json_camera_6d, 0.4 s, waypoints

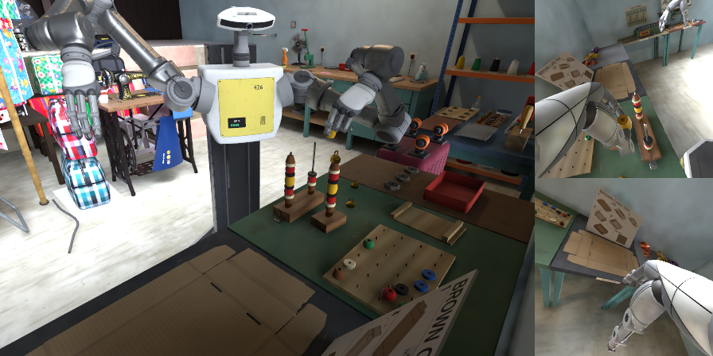R -414 -127 754, -1 89 45, 34 42 -84, 104, tips 9 -10 133, 25 112 135, 7 113 135, -11 113 131. L 176 -126 867, -30 75 59, 56 -36 75, 12, tips 17 -32 122, 18 -71 123, 7 -49 68, -12 -47 60. Base. Camera 1305, 1 -90 -44
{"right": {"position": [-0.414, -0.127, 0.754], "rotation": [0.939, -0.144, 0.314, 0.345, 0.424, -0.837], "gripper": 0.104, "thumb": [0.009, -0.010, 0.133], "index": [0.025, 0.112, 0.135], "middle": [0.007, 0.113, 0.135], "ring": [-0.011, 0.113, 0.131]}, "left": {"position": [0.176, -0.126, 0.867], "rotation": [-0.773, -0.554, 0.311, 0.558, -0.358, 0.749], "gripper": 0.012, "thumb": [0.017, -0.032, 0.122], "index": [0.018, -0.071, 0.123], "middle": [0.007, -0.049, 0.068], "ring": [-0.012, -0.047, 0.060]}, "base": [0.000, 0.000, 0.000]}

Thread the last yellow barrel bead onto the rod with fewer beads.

{"right": {"position": [-0.414, -0.127, 0.754], "rotation": [0.939, -0.144, 0.313, 0.345, 0.424, -0.838], "gripper": 0.104, "thumb": [0.009, -0.010, 0.133], "index": [0.025, 0.112, 0.135], "middle": [0.007, 0.113, 0.135], "ring": [-0.011, 0.113, 0.131]}, "left": {"position": [0.157, -0.124, 0.879], "rotation": [-0.753, -0.571, 0.329, 0.587, -0.354, 0.728], "gripper": 0.000, "thumb": [0.016, -0.038, 0.121], "index": [0.019, -0.064, 0.121], "middle": [0.007, -0.049, 0.068], "ring": [-0.012, -0.047, 0.060]}, "base": [0.000, 0.000, 0.000]}
